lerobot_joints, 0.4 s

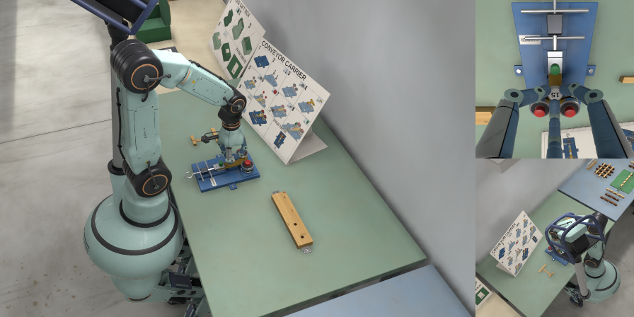R joints -13 -12 137 -4 45 -44, 253 61 66, 0 0 -100, 50 87 0, 16, tips 0 -15 145, 14 9 146, -14 8 145. Torso joints 176. Base. Camera -61 -903 1105, 23 66 -72, 94 -33 0
{"j1.pos": -13.3, "j2.pos": -12.0, "j3.pos": 136.9, "j4.pos": -3.6, "j5.pos": 44.8, "j6.pos": -44.4, "grip.pos": 11, "thumb_x.pos": 0.0, "thumb_y.pos": -15.3, "thumb_z.pos": 144.8, "index_x.pos": 14.5, "index_y.pos": 8.7, "index_z.pos": 145.6, "middle_x.pos": -13.8, "middle_y.pos": 7.7, "middle_z.pos": 145.3, "t1.pos": 176.1, "forward.pos": 0.0, "left.pos": 0.0, "turn_left.pos": 0.0}

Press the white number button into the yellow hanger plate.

{"j1.pos": -13.1, "j2.pos": -10.7, "j3.pos": 137.6, "j4.pos": -3.5, "j5.pos": 42.8, "j6.pos": -44.6, "grip.pos": 13, "thumb_x.pos": 0.0, "thumb_y.pos": 8.7, "thumb_z.pos": 129.8, "index_x.pos": -18.1, "index_y.pos": -10.3, "index_z.pos": 119.0, "middle_x.pos": 17.7, "middle_y.pos": -10.0, "middle_z.pos": 118.9, "t1.pos": 176.1, "forward.pos": 0.0, "left.pos": 0.0, "turn_left.pos": 0.0}
